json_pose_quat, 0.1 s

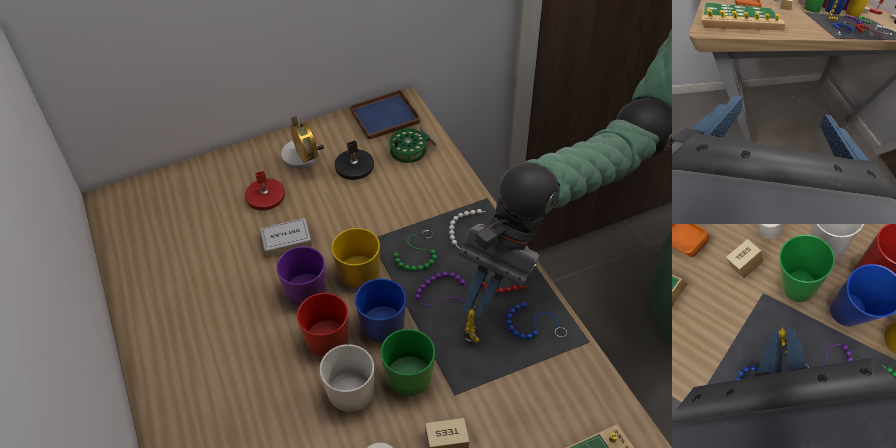R 1000 150 881, 58 24 -78, 55 -82 16, 9. L 624 508 802, 82 -39 -41, -45 -89 -7, 110. Camera 1431 802 1972, -21 -63 -75, -90 42 -10
{"right": {"position": [1.000, 0.150, 0.881], "rotation": [0.023, -0.894, -0.300, -0.332], "gripper": 0.009}, "left": {"position": [0.624, 0.508, 0.802], "rotation": [0.096, 0.813, -0.215, 0.533], "gripper": 0.110}}

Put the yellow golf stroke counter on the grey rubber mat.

{"right": {"position": [0.994, 0.165, 0.854], "rotation": [0.024, -0.894, -0.300, -0.332], "gripper": 0.007}, "left": {"rotation": [0.096, 0.812, -0.215, 0.533]}}
